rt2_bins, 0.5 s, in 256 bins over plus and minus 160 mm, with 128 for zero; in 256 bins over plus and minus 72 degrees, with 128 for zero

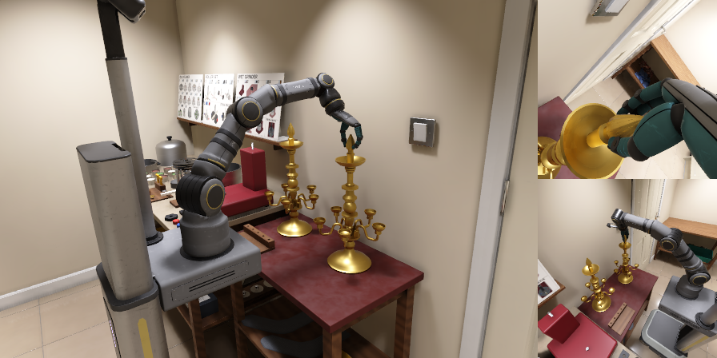R 575 -35 437, 0 0 -100, 14 -99 0, 23, tips 11 22 104, 20 57 105, 5 57 105. Base. Camera -271 -860 704, 51 80 -31, 83 -55 -6

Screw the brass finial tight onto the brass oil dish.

0 128 128 129 128 128 145 172 126 115 131 129 135 130 128 134 129 128 128 128
